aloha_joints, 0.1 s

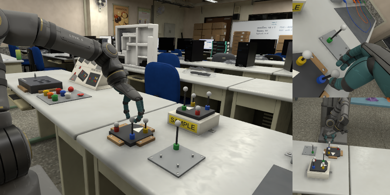R joints 85 -24 93 109 -14 71 96, 417 22 91, 1 0 -100, 13 -99 0, 27, tips 12 20 104, 17 60 106, 4 60 105. Torso joints 327. Base. Camera 34 -434 326, 67 69 -28, 72 -69 2
[1.485, -0.414, 1.627, 1.896, -0.247, 1.236, 1.676, 0.34, 0.012, 0.020, 0.104, 0.017, 0.060, 0.106, 0.004, 0.060, 0.105, 0.327, 0.000, 0.000, 0.000]

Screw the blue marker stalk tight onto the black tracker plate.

[0.931, -0.373, 1.087, 2.141, -0.283, 0.848, 1.180, 0.34, 0.012, 0.020, 0.104, 0.018, 0.060, 0.106, 0.004, 0.060, 0.105, 0.326, 0.000, 0.000, 0.000]
